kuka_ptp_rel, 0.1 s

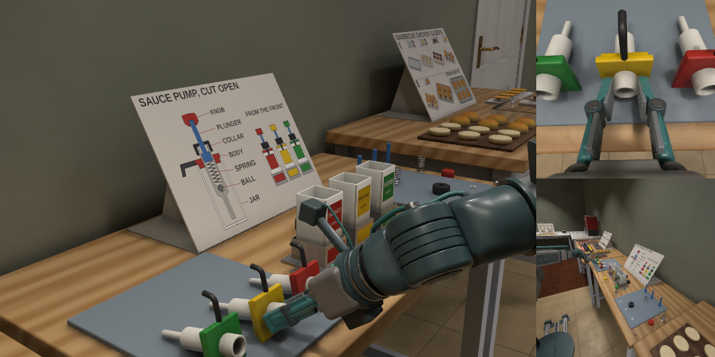R joints -47 77 51 45 -50 -50 -108, 596 397 45, 78 -1 -62, -1 -100 0, 26. Torso joints 639. Base. Camera 224 931 425, 57 -77 -29, -80 -59 -1

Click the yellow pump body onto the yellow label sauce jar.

PTP_REL {A1 0.38, A2 2.08, A3 -1.6, A4 -1.6, A5 2.54, A6 -1.53, A7 0.90}
GRIP(0.0)
